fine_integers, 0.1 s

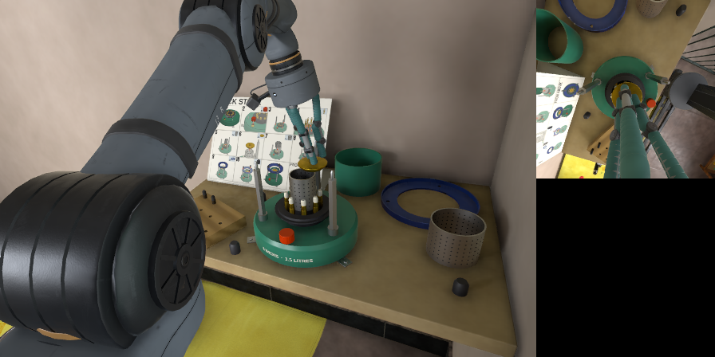R 746 93 223, 15 -19 -97, -40 -91 11, 19. Base. Camera 117 -145 523, 77 45 -46, 45 -89 -11
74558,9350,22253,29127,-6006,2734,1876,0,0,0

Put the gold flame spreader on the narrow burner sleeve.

73845,11646,21453,29218,-5863,2670,1016,0,22,0
